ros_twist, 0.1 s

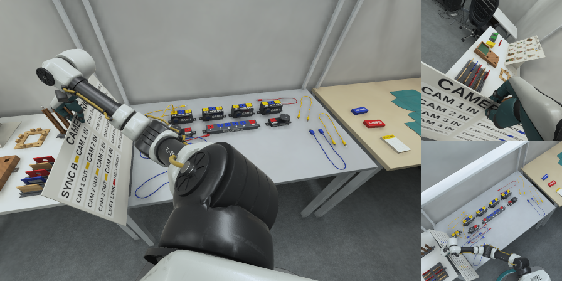R 567 -471 1067, -3 -8 -100, 96 28 -5, 0, tips 14 38 123, 23 48 125, 6 51 125, -10 43 56, -22 42 51. Base. Head -78 48. Camera 12 -83 1514, 13 -65 -75, -98 -20 1

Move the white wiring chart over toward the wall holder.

twist: {linear: {x: 0.000, y: 0.000, z: 0.000}, angular: {x: 0.00, y: 0.00, z: 0.00}}
gripper: {position: 0.000}
thumb: {thumb_x: 0.000, thumb_y: 0.000, thumb_z: 0.000}
index: {index_x: 0.000, index_y: 0.000, index_z: 0.000}
middle: {middle_x: 0.000, middle_y: 0.000, middle_z: 0.000}
ring: {ring_x: 0.000, ring_y: 0.000, ring_z: 0.000}
little: {little_x: 0.000, little_y: 0.000, little_z: 0.000}
cmd_vel: {linear: {x: 0.000, y: 0.000}, angular: {z: 0.00}}
head: {pan: 0.00, tilt: 0.00}
